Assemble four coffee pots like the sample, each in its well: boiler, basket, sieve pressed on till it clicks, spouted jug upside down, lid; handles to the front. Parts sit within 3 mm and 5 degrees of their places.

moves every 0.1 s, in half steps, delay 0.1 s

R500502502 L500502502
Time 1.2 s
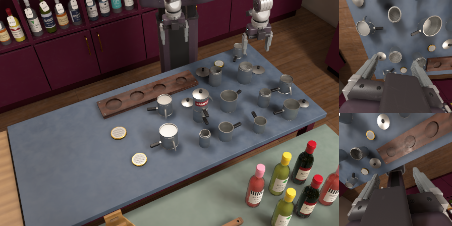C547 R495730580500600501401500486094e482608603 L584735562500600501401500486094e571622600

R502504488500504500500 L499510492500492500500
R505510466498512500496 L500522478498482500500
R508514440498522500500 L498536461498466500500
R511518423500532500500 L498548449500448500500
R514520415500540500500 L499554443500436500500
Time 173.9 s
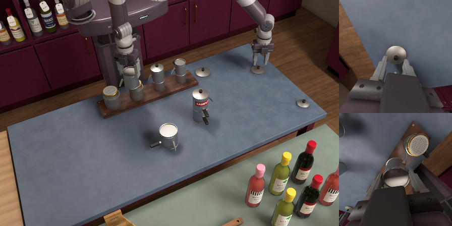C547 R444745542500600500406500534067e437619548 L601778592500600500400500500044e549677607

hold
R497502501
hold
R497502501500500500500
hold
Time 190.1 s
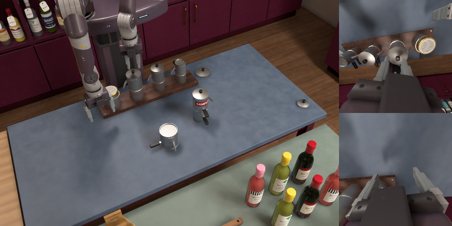C547 R413769504502600500415502448094e410643514 L449740550500600500400500491034e462625585

hold
hold
L501502503
R499500502
hold
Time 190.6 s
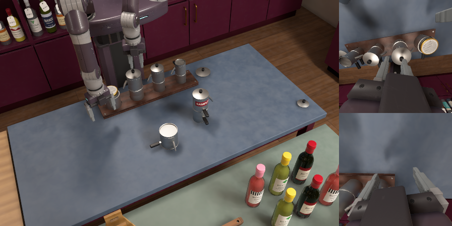C547 R415766504501600501420501440094e411640515 L452739549500600500400500491034e464624585

R503500499498498499500
R504500497
R505500494496496498500
R506500487494494499500
R508498484492492498500
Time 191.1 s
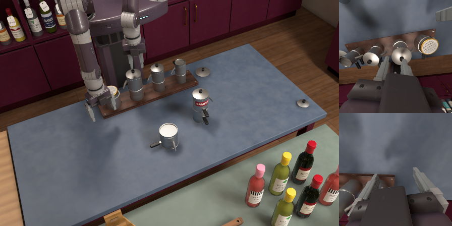C547 R415766503502600499421501438094e411640515 L452739549500600500400500491034e464624585

R510496480491490500500
R510494476489490499500
R508494475488488501500
R506494474489486504500
R504492475490486506500
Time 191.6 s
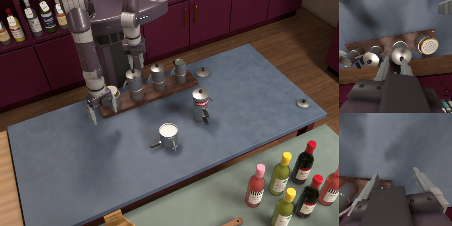C547 R417765497502600491427496432094e412639516 L452739549500600500400500491034e464624585

R501492476491486509500
R499492479492486512500e509498509 Le499500502
R497492483496484512500e507496508
R496492491500484513500
R497488496501484512500
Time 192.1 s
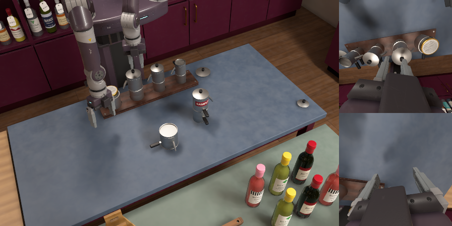C547 R417763491497599484437485424094e414639517 L452740549500600501400500491034e464624585

R498494504504484511500 L499502502
R503496508507484508500e506496505
R507496513511484505500
R511496519512484504500
R514496521511484501500
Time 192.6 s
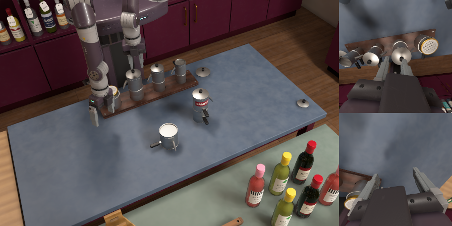C547 R417760492491599488450485415094e416637518 L452739549500600500400500491034e464624585

R519498521511486496500
R522498520512486495500
R522498518510486494500
R522500515508488493500
R518500513505492494500
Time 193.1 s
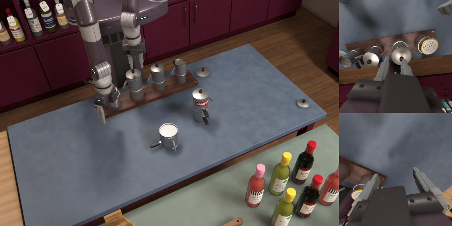C547 R423759497495600497463495407094e418636520 L452739549500600500400500491034e464624585

R517498511505492494500
R514498507503494495500
R509500504502496496500
hold
hold
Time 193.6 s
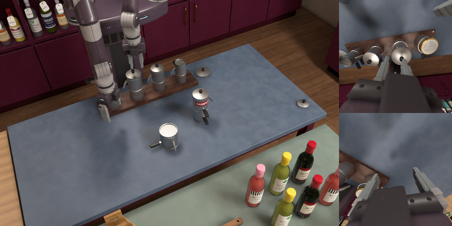C547 R427759498500600500468500405094e418636520 L452739549500600500400500491034e464624585

hold
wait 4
R498512504 L514502503497500501510
R499522506 L528502503
R501524507 L531502500
R501520507 L530502502
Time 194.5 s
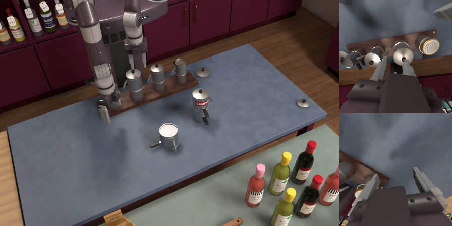C547 R426761499500600500468500405094e419638519 L455739549500600499400500491044e466624586

R500512504 L542506501
L555512501
L562516502
L559516503
L547514503
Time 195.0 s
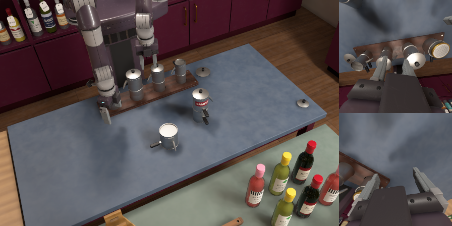C547 R426764500500600500468500405094e419640518 L467741549499600499400499491044e472624584

L537512503
L544514502
L560518501
L584526502
L602532502
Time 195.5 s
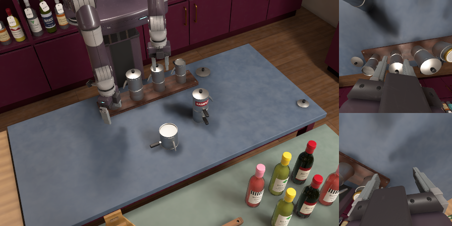C547 R426764500500600500468500405094e419640518 L480745549499600499400499491044e479626582

L611536502
L615538502
L617540502
L617540502
L617540502500500496500
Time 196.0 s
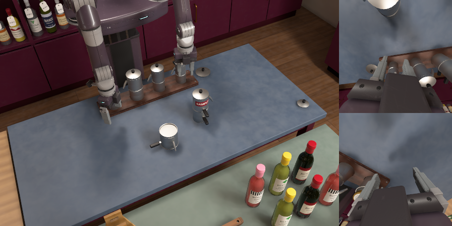C547 R427764500500600500468500405094e419640518 L508754548498600499400498491044e498635579

L617538502
R499502502 L616538504
L617538502
L617540502
L615540502
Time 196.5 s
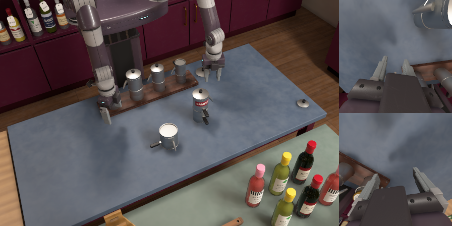C547 R427764500500600500468500405094e419640518 L536763548499600500400499491044e517648578

L615538502
L615538502
L606536502
L595532502
L572524503
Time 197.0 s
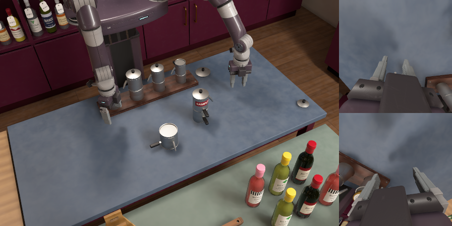C547 R427764500500600500468500405094e419640518 L566773548499600500400499491044e533668581

L551516501
L527508500
hold
hold
hold
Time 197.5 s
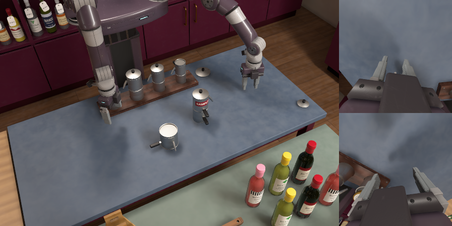C547 R427764500500600500468500405094e419640518 L581778548499600499400499491044e538678582

hold
hold
L498500499
hold
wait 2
B502502500
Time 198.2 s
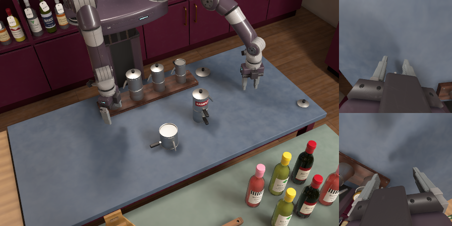C547 R427764500500600500468500405094e419640518 L580778548500600499400500491044e537678582

B508509500
L500502500 B517518500
B527528500
B534536500
B539542500
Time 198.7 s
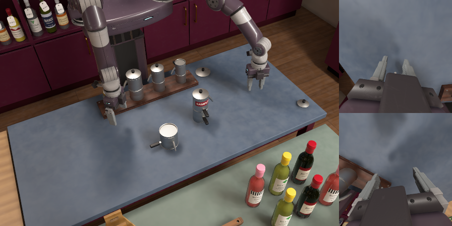C547 R435764497500600500468500405094e428640515 L589777545500600499400500491044e546678579

B543545500
B544546500
B543546500
B540543500
B536537500
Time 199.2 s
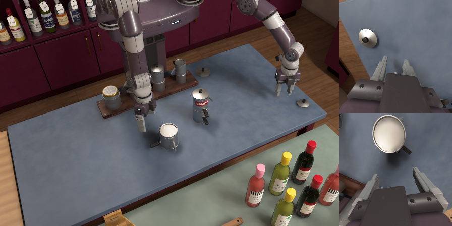C547 R466764487500600500468500405094e459640505 L620778534500600499400500491044e577678569

B529530500
B521522500
B512513500
hold
hold
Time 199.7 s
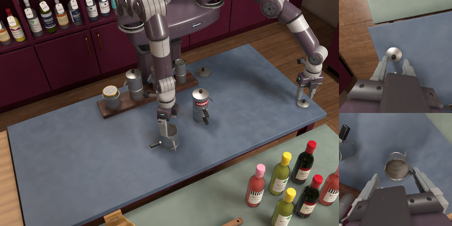C547 R486764480499600500468500405094e478640499 L640778528500600499400500491044e596678563

hold
hold
hold
hold
hold
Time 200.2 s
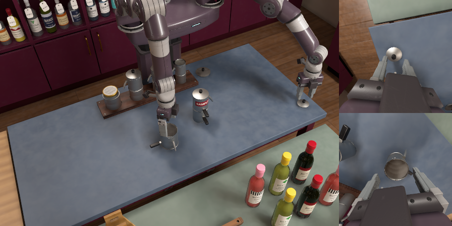C547 R485764480500600500468500405094e478640499 L639778528500600499400500491044e596678563

hold
R502522496500502500500 L504516500
R504544491500504500500 L508534497
R503552495 L507540499502500501500
R501542498498502499460e505524494 L503532499501500498460e502532496
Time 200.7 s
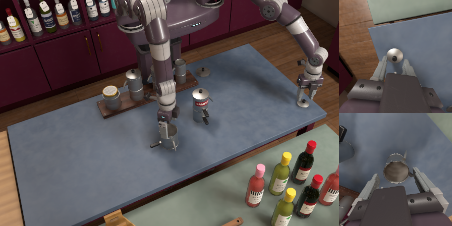C547 R486768479500600500466500406094e479644498 L640781528500600499400500491044e596683563

R499524502498500499460 L499518502501500498460e499510497
R498510504500500500460 L497506501500500500467e498500499
R498510504500500500490
R498508504500500500490 L500500500
R498496504500500500490 L497488501
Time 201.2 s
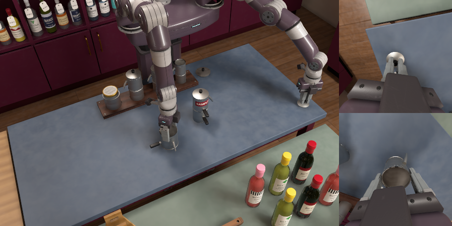C547 R486773479500600500466500406075e479649497 L641785528500600500400500491013e597688562

R497480505500504500500 L495474502
R495462511500516500500 L479460503
R493452519501530498500 L454456506
R492452525501546498500 L427454508500500500500
R491458527500560500500 L406456509
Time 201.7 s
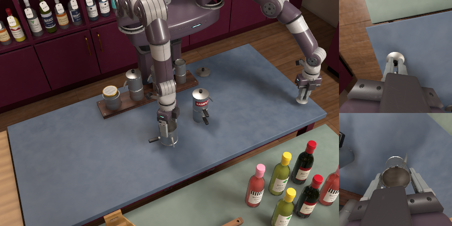C547 R486766481500600500455500411075e478642499 L636778528500600500400500491013e596675561

R490462529500570500500 L394456510
R490464529500576500500 L391456513
R492464530501578498500 L389454512
R492464530501576498500 L389454512
R490464529503576499500 L389456512
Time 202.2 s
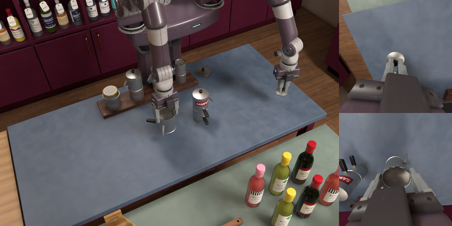C547 R484755488500600499411500455075e477631504 L610766531501600500400501491013e583651560

R490462529502576501500 L389456512
R491462527500570500500 L389456512
R493466528500560500500 L391456513
R493472523500548500500 L399460510
R495478520500534500500 L411464509e446456505
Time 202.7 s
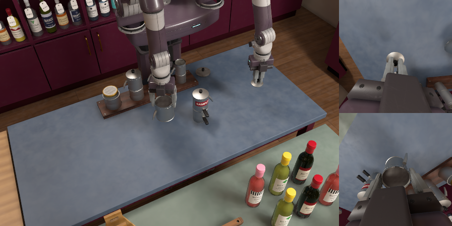C547 R482745495500600500402500518075e475621511 L582754534501600500400501491013e565635561

R496488512500518500500 L431474508e460466505
Re500494500 L453482505e472476502
L474492503
hold
hold
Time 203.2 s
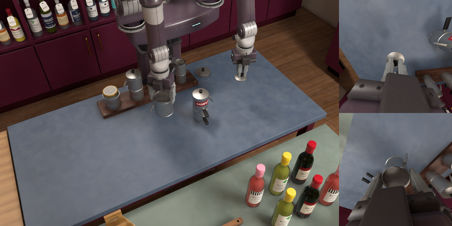C547 R481742497500600500406500534075e475618513 L566747536501600500400501491013e555627562

hold
hold
hold
B495496500
B486489500
B476481500
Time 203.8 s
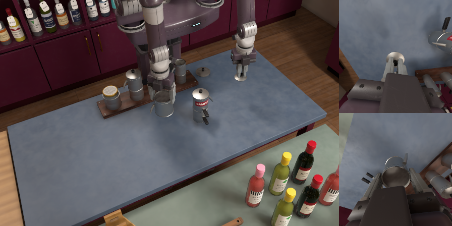C547 R481742498500600500406500534075e474618513 L565748536500600500400500491013e555627562

B468475500
R494498504501500498500 B461469500
B455464499
B451461499
B448460500
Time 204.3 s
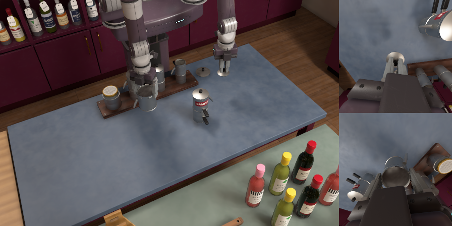C547 R460742508500600500406500534075e453617523 L545747546500600500400500491013e534627572

B448459500
B450460499
B454464499
B460468500
B467474500
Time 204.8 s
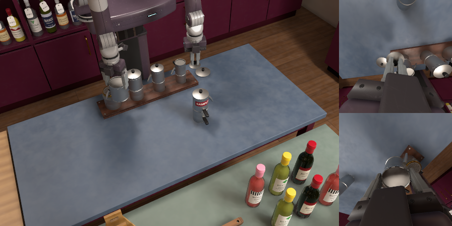C547 R429742523500600500406500534075e423617538 L514747561500600500400500491013e504627587

B475480500
R503502499 B484488500
hold
hold
hold
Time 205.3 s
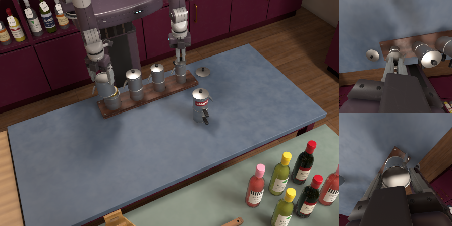C547 R416742530501600500406501534075e410618545 L500747568501600500400501491013e491627594

hold
hold
hold
hold
hold
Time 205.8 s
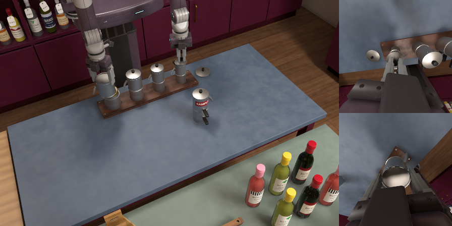C547 R417742529500600500406500534075e410618545 L501747568500600500400500491013e491627594

hold
hold
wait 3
L501502503
hold
hold
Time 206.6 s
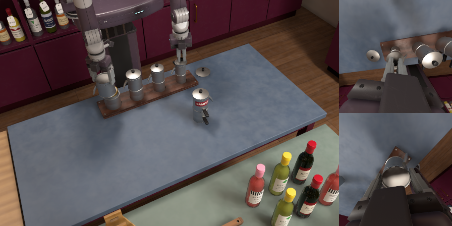C547 R417742529500600500406500534075e410618545 L502747568500600500400500491013e491627594

hold
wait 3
Re505498489 L494506517e504496497
L491510531499500502500
L491514536
L491514531
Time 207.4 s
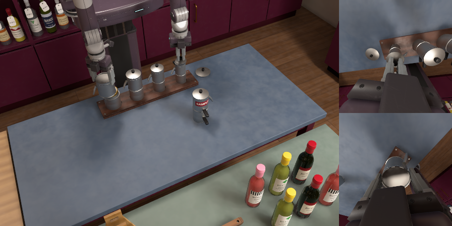C547 R417742529500600500406500534075e411617543 L500749572499600500400499491013e492626594

L495512520
L499512506
L499516502
L500516500
L499512502
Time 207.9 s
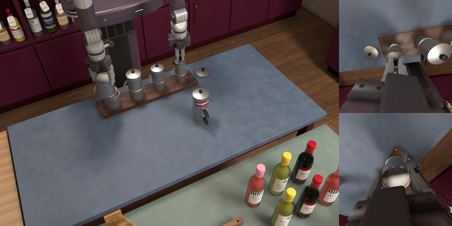C547 R417742529500600500406500534075e411617543 L500752575499600500400499491013e492628594

L499506502
L499504502
hold
hold
L499504502500500500521
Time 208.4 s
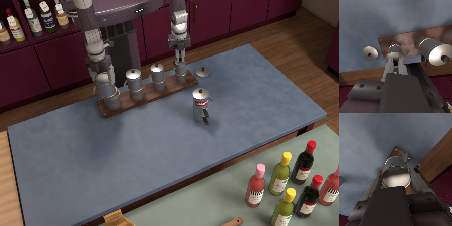C547 R417742529500600500406500534075e411617543 L500753575500600500400500491013e493629593

hold
hold
hold
L499492502
L499476502
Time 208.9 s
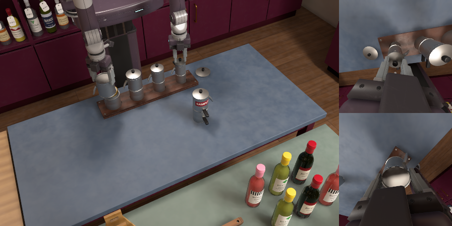C547 R417742529500600500406500534075e411617543 L500754575500600500400500491034e493630593

L504464504
L512462508
L520472514
L525488517
L533500523500500500507
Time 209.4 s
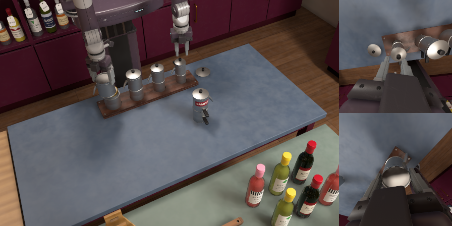C547 R417742529500600500406500534075e411617543 L502745576500600500400500491034e493623598

L548506530
L551510532500500500508
L540514527
L529518519501500498500
L522522515
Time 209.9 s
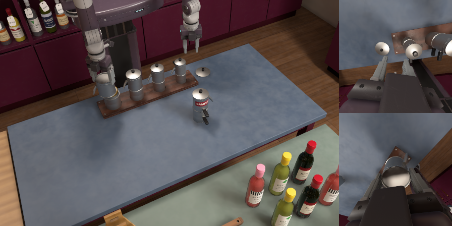C547 R417742529500600500406500534075e411617543 L514747583499600499400499491044e501624602

L518526513
L518532513
L523548516
L532570520
L539586526
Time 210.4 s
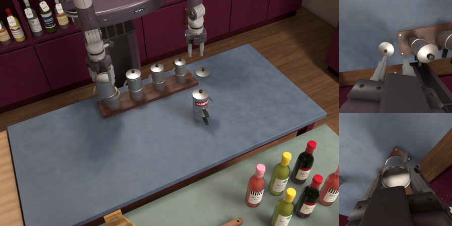C547 R417742529500600500406500534075e411617543 L520757586499600500400499491044e507631601

L540592527
L537582525
L528564520
L516540512
L506518505
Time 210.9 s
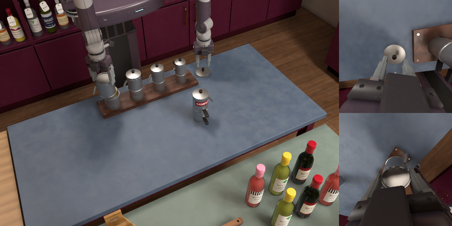C547 R417742529500600500406500534075e411617543 L529777592499600500400499491044e519650601

hold
hold
hold
hold
hold
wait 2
